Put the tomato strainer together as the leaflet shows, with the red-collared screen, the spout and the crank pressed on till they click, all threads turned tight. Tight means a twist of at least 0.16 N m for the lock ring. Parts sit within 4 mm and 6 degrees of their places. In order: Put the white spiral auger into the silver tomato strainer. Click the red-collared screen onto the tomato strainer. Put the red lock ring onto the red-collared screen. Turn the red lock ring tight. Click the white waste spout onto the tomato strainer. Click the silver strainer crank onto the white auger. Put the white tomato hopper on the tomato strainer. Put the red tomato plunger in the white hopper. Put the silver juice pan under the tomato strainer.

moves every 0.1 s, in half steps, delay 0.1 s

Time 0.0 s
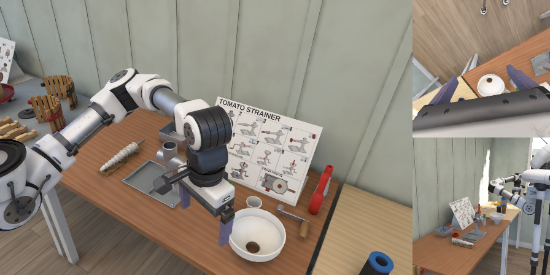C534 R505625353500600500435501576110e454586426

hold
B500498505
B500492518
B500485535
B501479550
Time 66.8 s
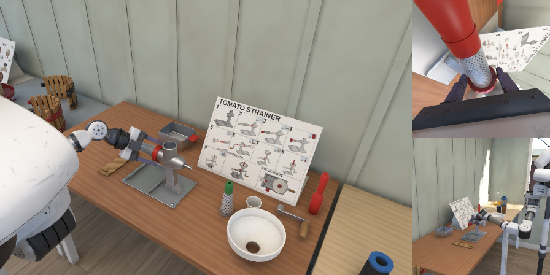C534 R466668465583552517535425557065e354647394

R497500495424500549500
R499498496441500537500
R498500498462500523500
R497500497472500517500
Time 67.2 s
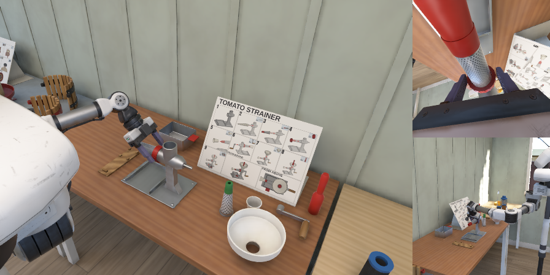C534 R465668464557578475552489585065e367626414

R498500498474500517500
R500502498474500517500
R498502500472500517500
R498500498460502524500
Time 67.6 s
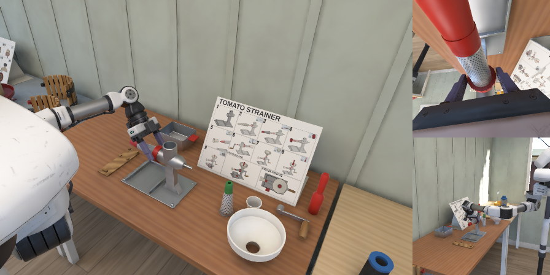C534 R465668463547578459551513585065e376622421

R499498496448502534490
R500498498453500529500
R498500500470500518500
R498500500500500502500
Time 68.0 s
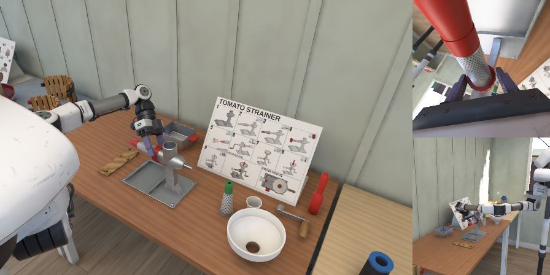C534 R465668463533570437546547575065e392621429

R502502500528500483500
R502504502554500469500
R503504505572500458496
R503504505580500452500e378544419
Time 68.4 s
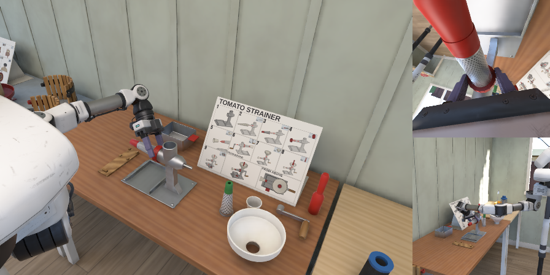C534 R465668463539574446549533581058e384620425

R503504505580500450500
R505502505578500449500
R505500505578500451500
R505498503580500452500
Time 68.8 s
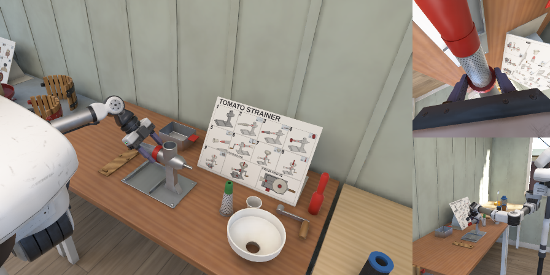C534 R465668464568573493549463579058e360632406

R505498503580500452500
R503496503573502454500
R503496503566502459510e545654403
R504496501551500470507
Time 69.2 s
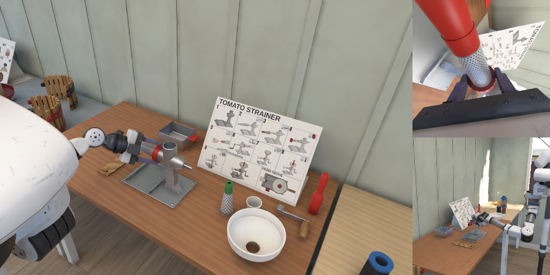C534 R466668465587544524529417547058e355661383

R504498501532500482500
R502500500502500498500
R502502500474500517500
R500504498450500532500
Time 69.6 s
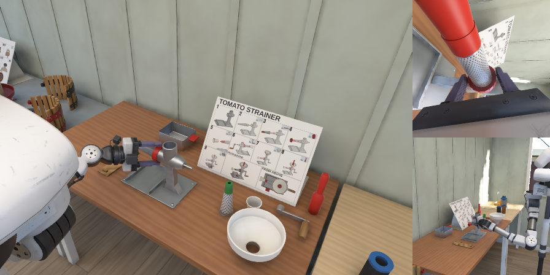C534 R466667465593519533512403521065e362677373

R498506498432500543500
R497504497423500547500
R497504495422500549500e524366609
R495504495422500549500
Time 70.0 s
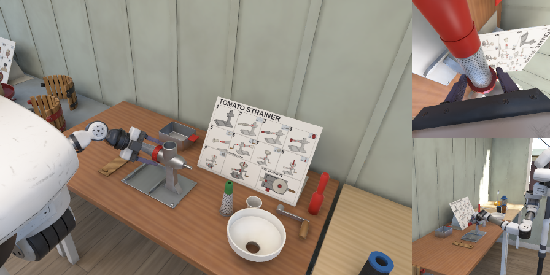C534 R466668465581556514538431562065e354646393

R495502495420500548500
R497500495420500550500
R497498493422500549500
R497498495427500546500
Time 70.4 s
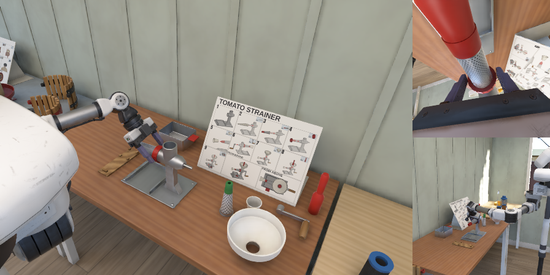C534 R465669464555579472552494585065e369625416

R497500495432502541490
R498500498448502532500
R498502498469502520500
R498502498498500502500
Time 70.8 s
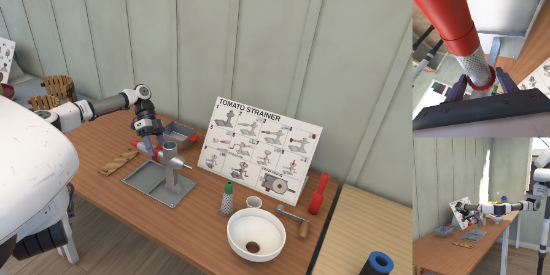C534 R465668463532568434545550574065e392620429

R500504500524500485500
R502504502549500470500
R501504504570500458500
R503504505580500452496e376538420
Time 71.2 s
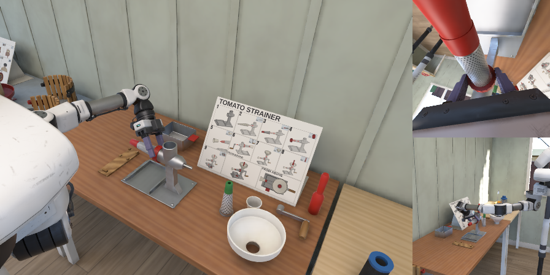C534 R465668463538574445549534580058e385619426

R503504507580500450500
R503504507578500449500
R503502505578500449500
R503500505580500450500
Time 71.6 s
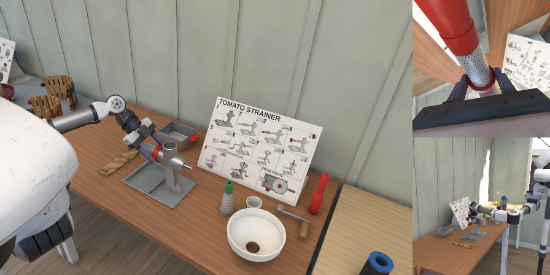C534 R466668464563576486551474582058e361631407

R505498505580500450500
R503498505575500455500e509660389
R503496505568500459510
R503496503552500468507
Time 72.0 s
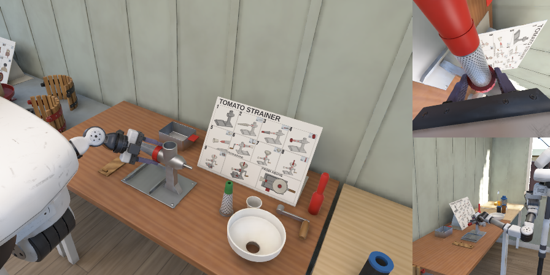C534 R466667465588539525526414543058e354660384

R503498503535498479500
R502498502521498488500
hold
hold
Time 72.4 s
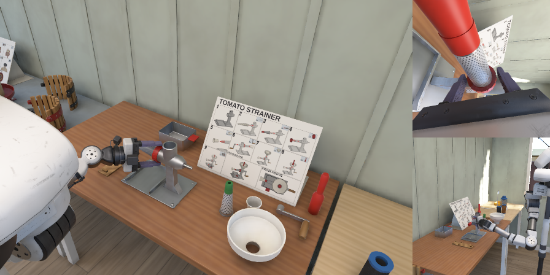C534 R467667465593515534510402517068e363679372

hold
hold
R500502500483500511500
R500504498462500523500
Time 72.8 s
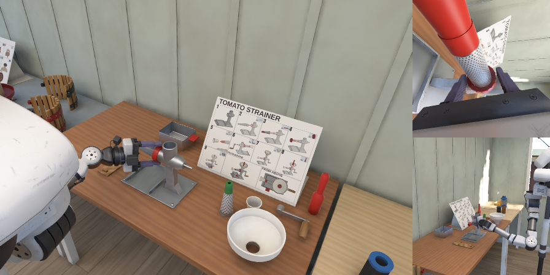C534 R467667465593516534510402518065e363680371

R498504498444500533500
R497506497432500543500
R497506497424500547500e499348612
R497504497420500548500
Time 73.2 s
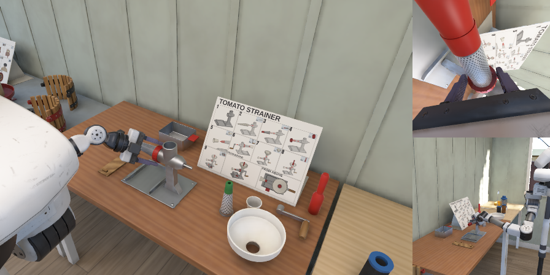C534 R466668465583552518535425557065e353653388

R497504495418500550500
R497500495422500549500
R499498496441500537500
R499498496462500523500
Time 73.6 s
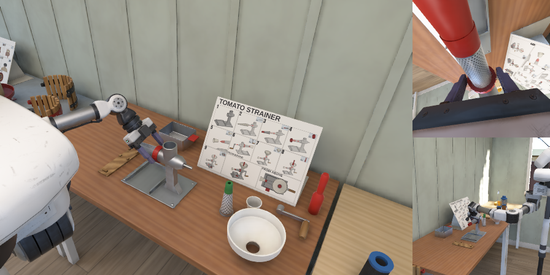C534 R466668464559578478551485584065e364627411

R497500497472500517500
R498500500474502517500
R500502498474502517500
R500502498473500519500
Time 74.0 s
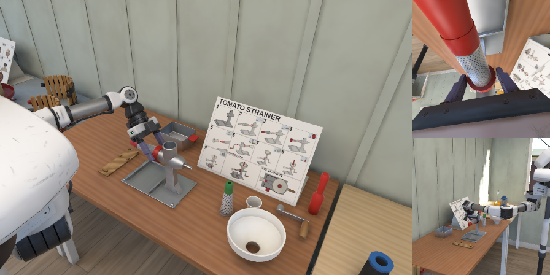C534 R465668463549578462552508585065e374621419

R497500497460500524500
R497498497446500531490
R498500498453500529500
R500500498471502520500
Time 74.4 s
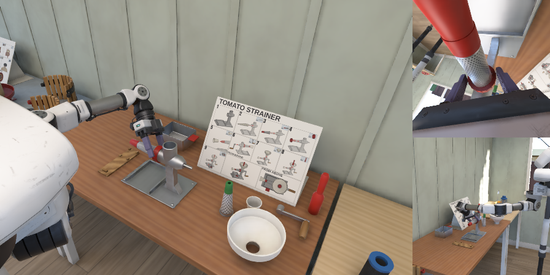C534 R465668463534569436546547575065e388619427

R500500498500500502500
R502502500528500483500
R502504502554500467496
R503504505571500456500
